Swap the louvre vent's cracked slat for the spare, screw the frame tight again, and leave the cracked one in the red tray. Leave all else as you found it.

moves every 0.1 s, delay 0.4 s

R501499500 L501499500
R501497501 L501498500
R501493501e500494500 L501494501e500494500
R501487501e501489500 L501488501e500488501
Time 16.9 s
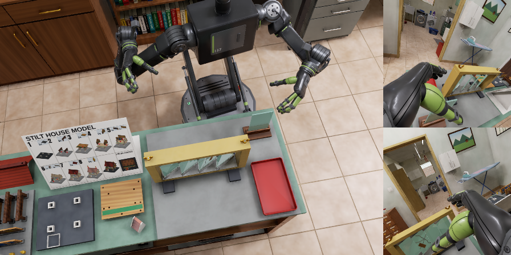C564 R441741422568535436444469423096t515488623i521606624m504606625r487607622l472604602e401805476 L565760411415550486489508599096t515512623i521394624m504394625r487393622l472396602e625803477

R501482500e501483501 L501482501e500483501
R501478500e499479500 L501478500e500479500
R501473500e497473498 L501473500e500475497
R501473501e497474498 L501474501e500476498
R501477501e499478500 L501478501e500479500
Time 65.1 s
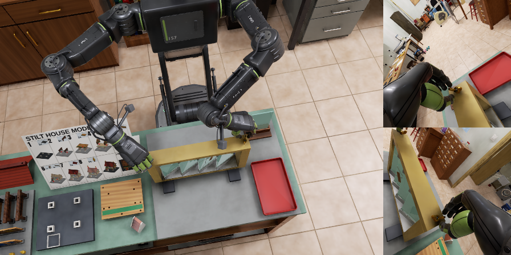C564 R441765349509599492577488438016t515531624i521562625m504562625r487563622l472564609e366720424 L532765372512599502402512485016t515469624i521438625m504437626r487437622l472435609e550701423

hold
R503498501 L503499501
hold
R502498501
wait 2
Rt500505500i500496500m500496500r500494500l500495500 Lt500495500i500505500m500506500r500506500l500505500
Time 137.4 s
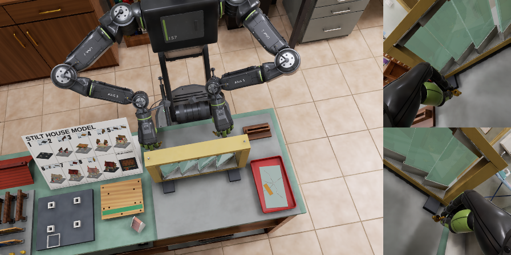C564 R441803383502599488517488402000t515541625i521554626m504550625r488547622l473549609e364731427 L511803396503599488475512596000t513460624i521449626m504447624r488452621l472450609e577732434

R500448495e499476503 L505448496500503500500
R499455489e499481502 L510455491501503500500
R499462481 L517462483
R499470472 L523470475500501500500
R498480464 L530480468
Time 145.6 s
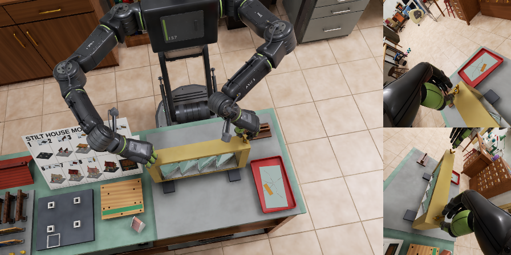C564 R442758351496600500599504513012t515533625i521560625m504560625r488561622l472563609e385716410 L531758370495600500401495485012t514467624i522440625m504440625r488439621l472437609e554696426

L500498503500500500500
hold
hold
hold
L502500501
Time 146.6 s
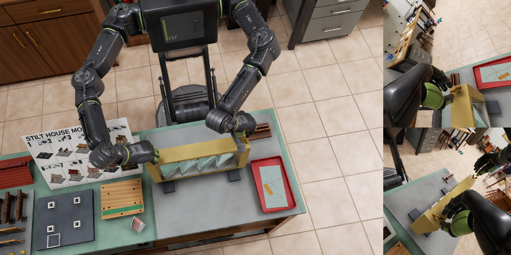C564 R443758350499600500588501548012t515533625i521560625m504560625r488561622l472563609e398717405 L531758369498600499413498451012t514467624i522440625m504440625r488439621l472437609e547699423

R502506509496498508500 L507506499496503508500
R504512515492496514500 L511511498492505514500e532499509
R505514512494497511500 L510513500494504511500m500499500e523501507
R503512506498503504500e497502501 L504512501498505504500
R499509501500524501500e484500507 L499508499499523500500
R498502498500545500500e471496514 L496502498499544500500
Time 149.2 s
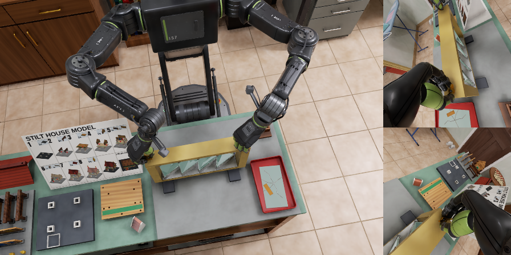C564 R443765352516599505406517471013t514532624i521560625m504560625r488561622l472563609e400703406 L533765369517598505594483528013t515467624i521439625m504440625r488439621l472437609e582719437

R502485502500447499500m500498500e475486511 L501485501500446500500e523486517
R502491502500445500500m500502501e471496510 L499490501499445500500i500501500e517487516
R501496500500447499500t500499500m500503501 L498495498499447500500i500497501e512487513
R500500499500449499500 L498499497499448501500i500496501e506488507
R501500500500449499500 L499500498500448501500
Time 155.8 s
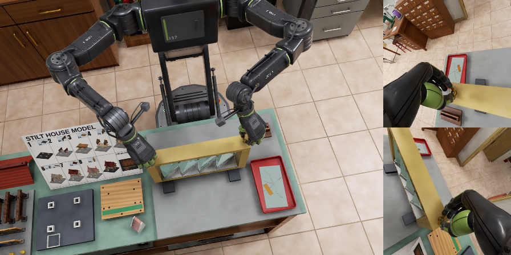C564 R443760353486598510581517443012t515533625i521560625m504560625r488561622l472563609e378711415 L533760368485598510419482556011t515466624i521440625m504440625r488439621l472437609e573703433

R500511504499444500500 L502510504500451500500e469491489
R500513503500463500500 L500512503500471500500e481499493
R500508501500507501500 L499507500500512500500e499499500
R500501500499543501500 L499502499500544500500e515494508
R499498500499555501500 L499498501499554500500
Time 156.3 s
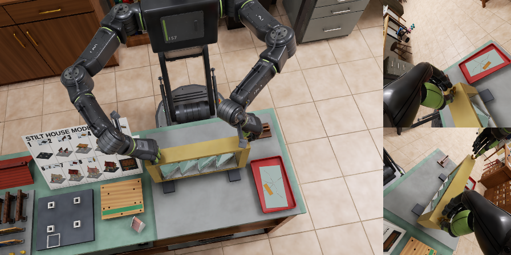C564 R443763354485599493590517540012t515533625i521560625m504560625r488561622l472563609e391719407 L533763368484598494409482462011t515466624i521440625m504440625r488439621l472437609e558701426

R500497500500556500500 L498498501499554500500
R501498499500555500500 L499499499500552500500
R500499497500553501500m500497499 L499500499500551500500i500504499
R499499497499551501500m500496499e491487507 L498499500499549500500
R499499498499550500500m500496499 L497499501499548500500i500504499
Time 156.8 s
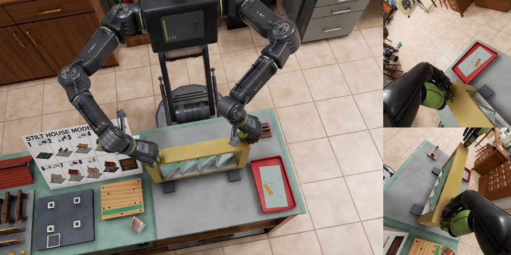C564 R443765354483598504597518482013t515533625i521560625m504563626r488561622l472563609e381719413 L533765368483598505405482525013t515466624i521437626m504440625r488439621l472437609e566698430

R498499499499550500500m500496499 L497499502500549500500e521507514
R498498499500552501500m500496498 L498499503500550500500
R498498500500553501500m500496498 L499499503500550500500i500504499
R498499500500551501500m500496498 L499499503500549500500
R498499501500549501500e524493487 L499499503499548500500e508514504
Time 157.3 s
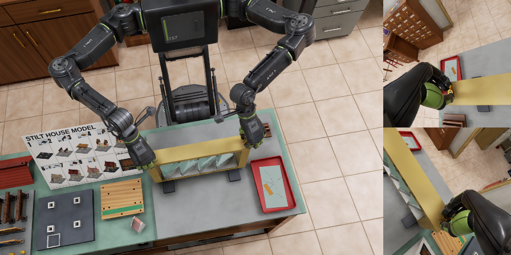C564 R444765353493598516540517410013t515533625i521560625m504562626r488561622l472563609e376714416 L532766368493598517464482592012t515466624i521439626m504440625r488439621l472437609e579701439

R498499502500549501500 L500499504499547500500i500505498
R499498502500549501500e530491487 L500499504500547500500
R499499502500550500500m500497499 L500500504501549499500e493532488
R499498501500553501500 L501501504501552499500t500501500e486532483
R499499502500555501500e536499488 L502501505501554500500
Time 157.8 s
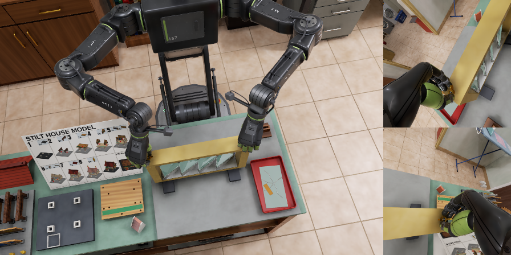C564 R443765352509598515450517415012t515533625i521560625m504560625r488561622l472563609e387710410 L532765368509599514552483584012t515466624i521439626m504440625r488439621l472437609e586708443

R500499503500557501500m500497499e537489492 L502500504500556500500
R500495503500536501500t501501499e528478498 L502496503500535500500
R501488501500490500500t501502499e504475505 L501489502500490500500t500499500
R502484500500455499500e482481510 L501485501500456499500i501505499
R502487502500445499500 L501487501500445500500
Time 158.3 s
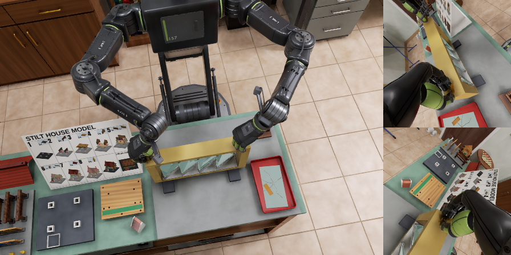C564 R442765352517599500401517498013t514532625i521560625m504560625r488561622l472563609e404706405 L533765369517598500598483503013t515467624i521439625m504440625r488439621l472437609e578718434

R501493501500446499500m500502501 L499491500499445501500i500499501
R501497500500449499500 L498495498499448500500i499497501
R501499499500451499500 L498499498500450500500i499497501
R501500500500450499500t500499500m500501500 L499499498500450501500i500498500
R501499502500449499500m500501500e474509511 L500498499499450501500e494484497
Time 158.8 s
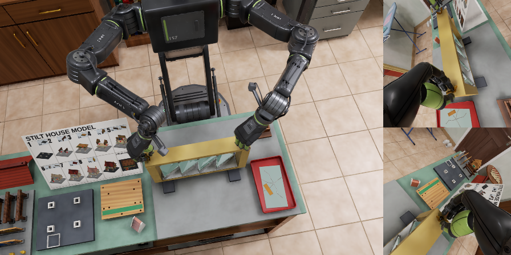C564 R443760353513599511422517439010t515534624i521560625m504558624r488561622l472563609e395698409 L533760369514598511577482561010t515466624i522443624m504440625r488439621l472437609e585714441

R502499503500449498500 L500498500500449500500i500499500
R502499503500449498500 L500498501500448500500
R501500503499449499500e488513505 L501500501500449500500e480490485
R500500503499450499500 L502499500500450500500
R501499503500451499500 L502499501500450500500
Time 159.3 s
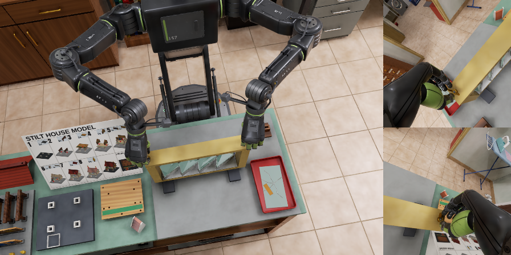C564 R444760353499598518505518402012t515533624i521560625m504560625r488561622l472563609e381702415 L533760368499598518495482598012t515467625i521440625m504440625r488439621l472437609e584706441

R501499503500451499500 L501499502500450501500e473493483
R501499504500450499500e512529488 L502500502500451501500
R500499504500448499500e520531484 L502499503501449500500
R499503504500445499500e528519483 L502502504501445500500e469503483
R500506504499443499500e534508482 L501506504500446500500e468497486
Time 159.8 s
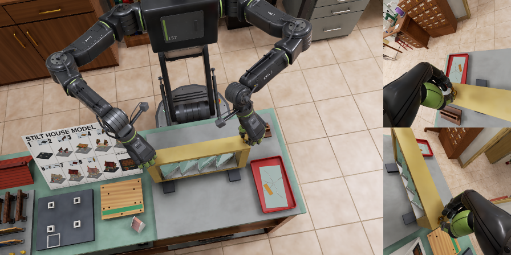C564 R443760353485598510582518446012t515533624i521560625m504560625r488561622l472563609e378710415 L533760368485598509417482553012t515466624i521440625m504440625r488439621l472437609e572702433

R499512504499444500500e537507483 L501512504500451500500e472501488
R499512503500467500500 L500511502500475500500e484503493
R501507501500512501500 L499508501500516500500e502500501
R500501500500545501500 L499501500500546500500e515493508
R500497501500556501500 L499498500500555500500
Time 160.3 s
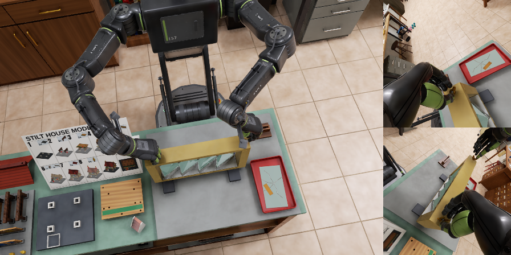C564 R443763354485599493589517542012t515533624i521560625m504560625r488561622l472563609e391720407 L533763368484598493410483461012t515466624i521440625m504440625r488439621l472437609e558701426

R500497500499556501500 L498498500500554500500
R501498498499554501500e479491513 L498499500500552500500
R500499497500552500500m500496499 L499499499499550500500i500504499
R499499497499551500500 L498499500499549500500
R498499498499550501500m500496499 L498499501500548500500i500504499
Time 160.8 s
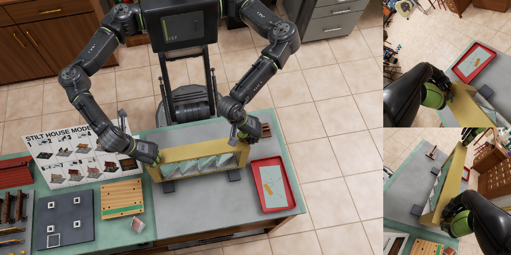C564 R443765354483598504596518479014t515533624i521560625m504563626r488561622l472563609e381720413 L533765368483598505405483527013t515466624i521437626m504440625r488439621l472437609e566699430

R498498499499550501500m500496499e503487499 L497499502500548500500i500504499
R498499499500551500500e510483495 L498499503500549500500
R498499500500551500500m500496498 L498499503500549500500
R498498501500550501500 L499499503500548500500i500505499
R498498501500549501500 L500499504500547500500
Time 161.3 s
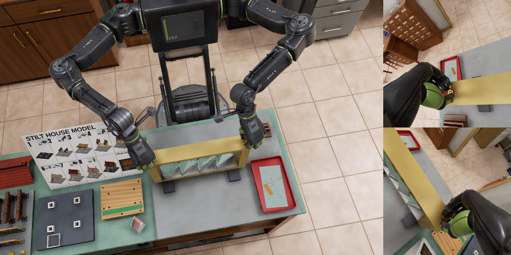C564 R443765353493598516539518409013t515533624i521560625m504562626r488561622l472563609e377714416 L532766368494598517466482592012t515466624i521438626m504440625r488439621l472437609e580701439

R498498501500549501500e528494486 L500499504500547500500e503514500
R499499502500548501500 L500500504500547500500e498519494
R499498502500550501500 L500500504500549500500e493531488
R499499502500553501500 L501500505501552500500t499500500e486531483
R500499502500555501500m499497499e537498488 L502501505501554499500i501505499e479518478
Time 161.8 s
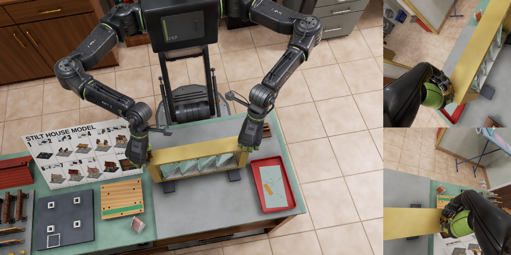C564 R443765352509598515449518416012t515533624i521560625m504560625r488561622l472563609e387710410 L532765368510598515552482584012t515466624i521439626m504440625r488439621l472437609e586708443

R500499503501557501500t500501500e539486492 L502500504500556499500e471507477
R500495503500536500500e528477498 L502496503500535500500
R501487500499490500500e502478505 L501489501500490500500
R502484500500455499500t501502500e481485509 L501485501500456500500i499504498
R502488502500445499500t501501500e473491510 L501487501500445500500
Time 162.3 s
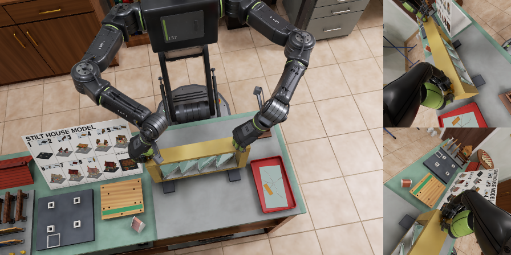C564 R442766352517599501401517498013t515532624i521560625m503560625r488561622l472563609e404706405 L533766369518598500598482503012t515467625i522440626m504440625r488439621l472437609e578719434

R501493502499446499500m501502501e470499510 L499492500499445500500i499499500
R500497500499449499500 L498495498499448500500i500497501
R500500499500452499500 L498498498500452501500i500497501
R500500500500468500500m500501500 L498499499499468501500i500498501
R500499501500487500500 L499499500499487500500
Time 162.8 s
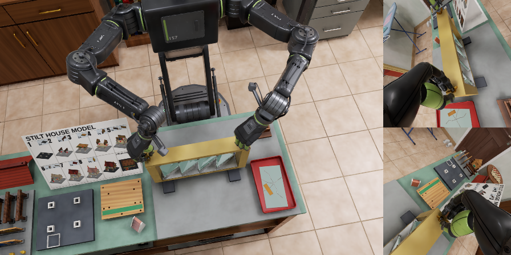C564 R443760353514599511423517439010t515534624i521560625m503558624r488561622l472563609e395698409 L533761369515598511577482561010t515467625i521443624m504440625r488439621l472437609e585714441

L501499501500497500500i500499500
hold
hold
hold
L499498502
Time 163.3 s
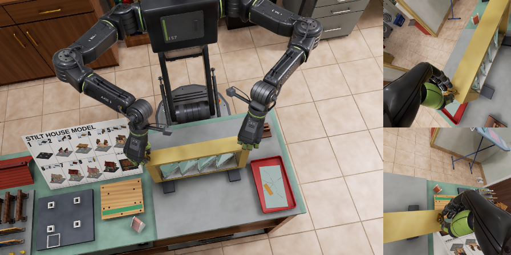C564 R443760352507598516460517410011t515534624i521560625m504560625r488561622l472563609e387701412 L532761368507598516540482590012t515467625i521440626m504440625r488439621l472437609e586711442

L498498503
hold
hold
R500499501500497500500 L500499501500497500500
R501499501500479500500 L500499501500479500500
R501499502500459499500e482507508 L500499500500459500500e492487495
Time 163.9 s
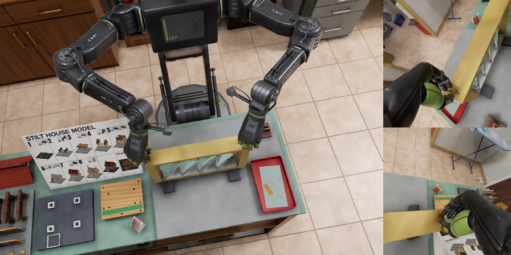C564 R443760352507598516460517410011t515534624i521560625m504560625r488561622l472563609e387701412 L532760369507598516540482590012t515467625i521440625m504440625r488439621l472437609e586711443

R500499503500450499500 L499498500500450500500
R500498503499448499500 L499498500500449500500
R501499503499449498500 L501499500500449500500e479491484
R501499502500450499500 L503499500500450500500
R501499502500450499500 L503499501500450500500
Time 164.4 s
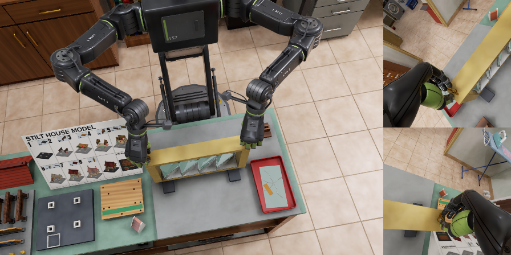C564 R443760353500598518499518402011t515534624i521560625m504560625r488561622l472563609e380703415 L532760369500598518501482598012t515467625i521440625m504440625r488439621l472437609e584706441

R502499504500450499500e508521492 L502500502500450500500e473498482
R501499504499449499500e513526489 L502499502500449500500
R499501504499446499500 L502500503501446500500e470501483
R499503504500443499500 L501503504501444501500e467493485
R500507504500443500500 L501508504500447500500e467490488
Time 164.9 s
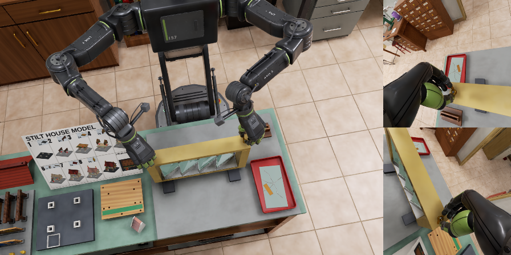C564 R443760353486598511580518442011t515534624i521560625m504560625r488561622l472563609e378712415 L532760368485598510420482557012t515467625i521440625m504440625r488439621l472437609e572703432

R500514504499446500500 L501513503500454500500e473498490
R500512503500479500500 L500511502500487500500e489501496
R500504500500525501500 L499504500500528500500e507496504
R499499500500551501500 L499499501500550500500e519493510
R500497501499556501500 L498498501499555500500
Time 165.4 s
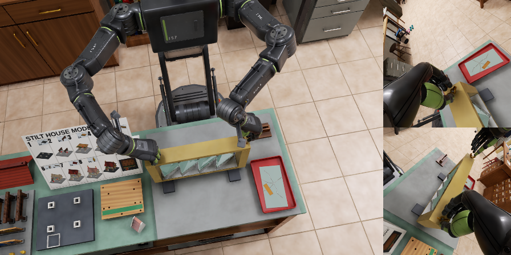C564 R443762354484599495594517529011t515534624i521560625m504560625r488561622l472563609e389718408 L533762368483598495406483472012t515467625i521440625m504440625r488439621l472437609e559700426

R501498500499555501500 L499499500499554500500
R501499498500554500500 L499499499500552500500i500503499
R500500497500552500500m500496499 L498499499500550500500i500504499
R499499497499551501500m500496499 L497499500500548500500i500504499
R498498498499550501500m500496499e499487502 L497499502500548500500i500504499e523505515
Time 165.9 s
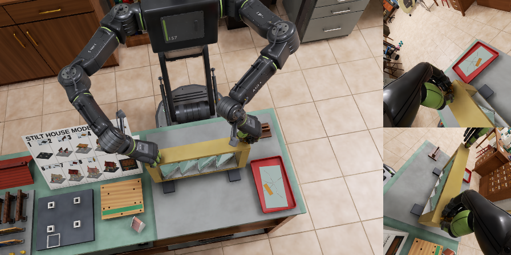C564 R443765354482598503597518484013t515534624i521560625m504563626r488561622l472563609e380719413 L532765369483598504404482524013t515467625i521437626m504440625r488439621l472437609e567698431

R497498499499550500500 L497499502499548500500i500504499
R497499500500550500500m500496499 L498499503499549500500
R498499500500550501500m500496498e517492490 L498499503500549500500i500504499
R498499500500550501500 L499499503500548500500
R498499501500550501500e526494486 L500499503500547500500
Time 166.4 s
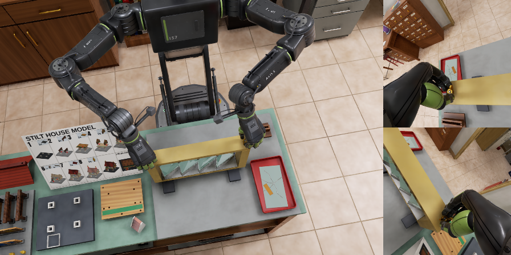C564 R443765353492598516542518411012t515534624i521560625m504562626r488561622l472563609e377713416 L532765368493598517462482591013t515467625i521438626m504440625r488439621l472437609e580701439

R499499501500549501500 L500499504500547500500
R499498501500549501500e531492487 L500499504499548500500i500504499
R498498502500551500500 L500500504500550500500e492532488
R499498502500553501500 L501500504500553499500
R499500502501556501500e537497489 L502501504500555499500
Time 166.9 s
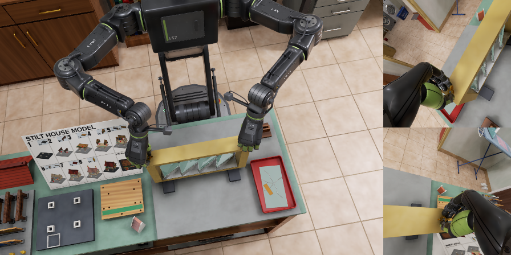C564 R443765352508599515452517414012t515533624i521560625m504560625r488561622l472563609e387710410 L532765369509598516549482586012t515467625i521439625m504440625r488439621l472437609e586709442

R500500503501556501500e539485493 L502499503500555499500
R501493502499523500500m500498500e522475500 L502494502500523500500
R501485500499476499500e495476507 L501487500500476500500i500504499
R501485501500450499500t501502500m500499500e478484510 L500485501500450500500
R501489502500445499500m500501500e471495510 L499488501499445500500
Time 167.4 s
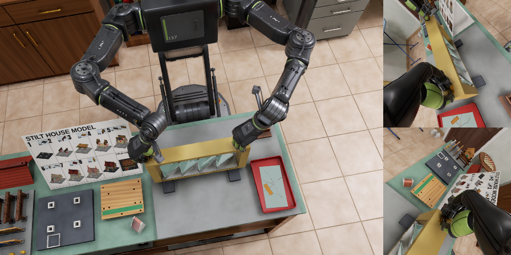C564 R442766352517599502402517494013t514532624i521560625m504559625r488561622l472563609e405705405 L532765369518598501598482507012t515467625i521440625m504440625r488439621l472437609e577719434

R501494501500447499500t499500500m500502501 L499493499499446500500i500498501
R501498499499449499500t500499500 L498497498499449500500i500497501
R501500499499450499500 L498499498500450501500
R501500501500450499500e474507511 L499499499500450501500e497484500
R502499503500449499500 L501498500500449500500i500499500
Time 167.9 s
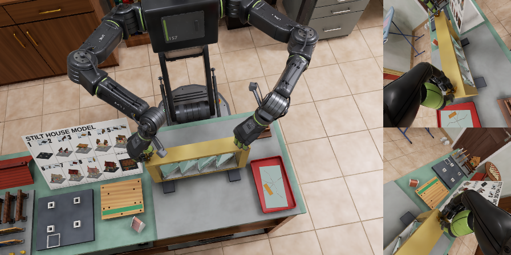C564 R443760353514598510420518443010t515534624i521560625m504559625r488561622l472563609e394698410 L533760370515598511580482558010t515467625i521443625m504440625r488439621l472437609e585713441

R502498504500449499500 L501498501499449500500
R501499503500449499500 L501499500499448501500
R501499502500450499500e490513503 L501499500500449501500e478489484
R501500502500450499500 L501499500501450500500
R501499503499450499500 L502499501501450500500e472493481
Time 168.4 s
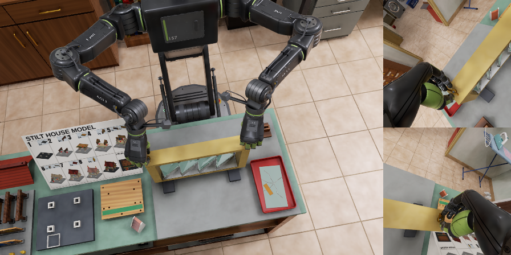C564 R443760353500598518501518402012t515533624i521560625m504560626r488561622l472563609e380703415 L532760369500598518499482598012t515467625i521440625m504440625r488439621l472437609e584706441

R501499504499451499500e506523492 L502500502500450500500e472493483
R500499504500451499500e514531487 L502499503500451500500
R499501504500447499500 L501500504501448500500
R500503504500443499500 L501502504501444501500e469502484
R500507504500443499500 L501507503500447501500e469495487
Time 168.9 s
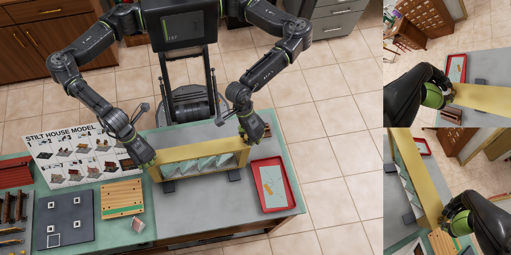C564 R443760353485598510580517443012t515533624i521560625m504560626r488561622l472563609e378712415 L532760368485598510419482556012t515467625i521440626m504440625r488439621l472437609e571701433

R499514504500446500500 L501513503500455500500e475502489
R500512503499479500500 L500512502500487500500e490504495
R501504500500525501500 L500506500500528500500e507496504
R499499500500551502500 L499499500499550500500e518491510
R500497501500556501500 L498497501499555500500
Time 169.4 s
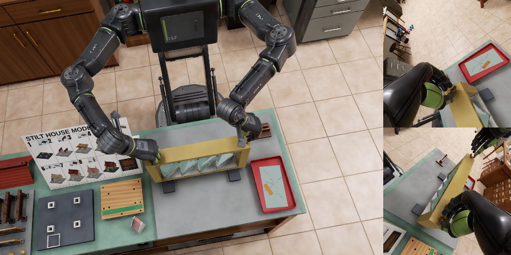C564 R443763354485599494591516539012t515533624i521560625m504560626r488561622l472563609e393720407 L533763368483598493408482464012t515467625i521440626m504440625r488439621l472437609e557701425

R501498500499555500500m500499499 L498498500500554500500
R500499498499554501500 L498499499500551499500i500504499
R499499497500552501500m500496498 L498499499499549500500i500505499
R499499497500551500500e494487505 L498499501500549500500
R498499498499550500500m500496498 L498499502500548500500i500505499
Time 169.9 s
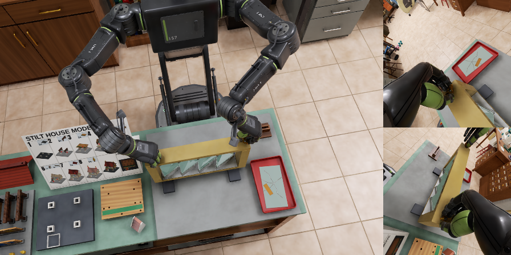C564 R443766354483598504597518483014t515533624i521560625m504563627r488561622l472563609e380719413 L532765369483598504405482524014t515467625i521436626m504440625r488439621l472437609e567698431

R498498499499550501500m500496498 L497499502500548500500e522507515
R498498499500551501500 L498499503499549500500i500504498
R498499500500550501500m500496499e518487490 L499499503499549500500i500504498
R498499501500549501500m500496499 L499500503500548500500i500504498
R498498501499549501500 L499499504500547500500
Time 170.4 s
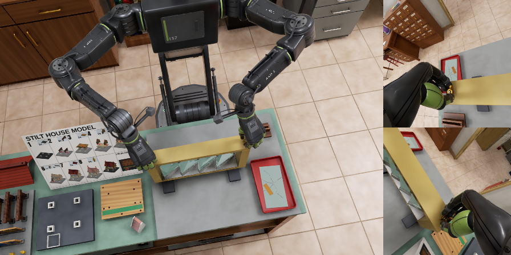C564 R443766353493598516542518411013t515533624i521560625m504562625r488561622l472563609e377713416 L532766368493598517462482591012t515467625i521439626m504440625r488439621l472437609e580701439

R498499501500549501500 L500499504500547500500
R498499502500549501500e530498486 L500499504500548500500
R498499502500551501500 L500500504501550499500i499505499e490531486
R498498502500554501500 L501500505501553499500
R499499502501556501500t500501500e538494489 L502501505501555500500
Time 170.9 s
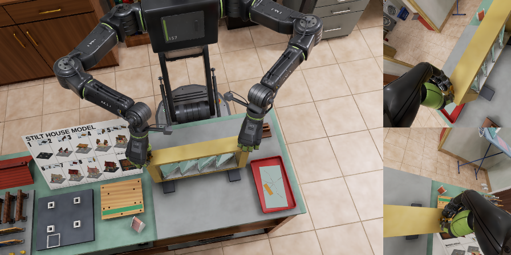C564 R443765352507599516461517409012t515533624i521560626m504560625r488561622l472563609e385709411 L532766369508598516541482590012t515467625i521439625m504440625r488439621l472437609e586707443

R500499503500556501500e539481493 L502499504500555500500
R501492501499523500500t501502500e521476500 L501495503500522500500
R501486500499476499500e495478506 L500487501500476500500i501504499
R501486502500466500500t502503500 L501486501500466500500
R500492503500483500500t501501500m500501501 L500492502500483500500
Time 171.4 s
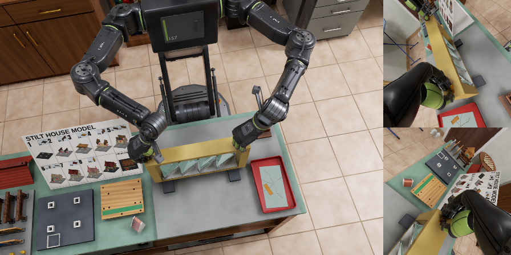C564 R442766352517599502402517494013t514532625i521560626m504560625r488561622l472563609e405706405 L532765369518598501598482507012t515467625i520440625m504440625r488439621l472437609e578719434

Rm500502501 Li500498501
Rt499499500m500502501 Li500497501
Li500497501
Rm500501500
R500498502500493500500 L500498502499493500500
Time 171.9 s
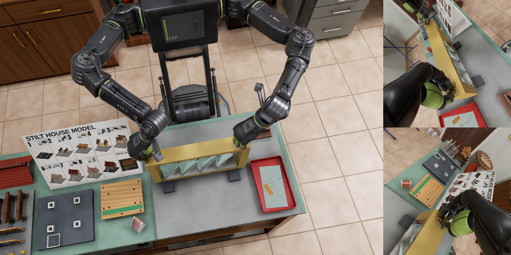C564 R443761353516599504405517475010t516534625i521560626m504558625r488561622l472563609e402699407 L533761370517598505595482525010t515467625i521443624m504440625r488439621l472437609e581717437

R500496502500473500500 L500495501499473500500
R501495501499456499500 L499494501500455500500
R501496501499450499500e472498511 L498495500500449501500e510486511
R501498501500450499500e473500511 L498497499500450501500e504484507
R501499501500450499500 L500499499500450500500
